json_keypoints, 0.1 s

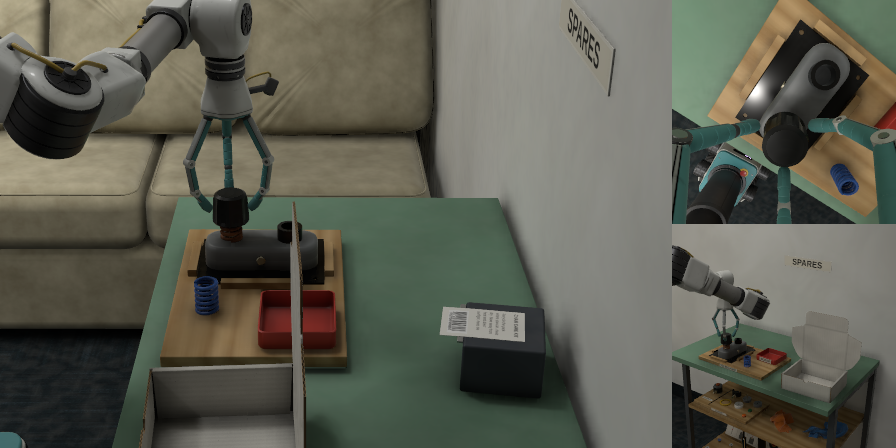R 540 -17 136, 0 0 -100, 3 -100 0, 64, tips 0 -38 199, 33 19 199, -33 19 199. Base. Camera 557 -1605 862, 9 90 -44, 100 -9 1
{"arm": {"points": [539.7, -17.3, 255.7, 538.9, 24.6, 135.7, 541.0, -59.3, 135.7], "thumb": [0.0, -38.1, 199.5], "index": [33.2, 19.4, 199.3], "middle": [-33.3, 19.4, 199.3]}, "base": [0.0, 0.0, 0.000]}

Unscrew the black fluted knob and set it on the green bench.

{"arm": {"points": [539.9, -17.1, 243.6, 539.4, 24.8, 123.6, 540.5, -59.2, 123.6], "thumb": [0.0, -38.4, 200.1], "index": [33.5, 19.5, 199.3], "middle": [-33.6, 19.5, 199.3]}, "base": [0.0, -0.2, 0.000]}
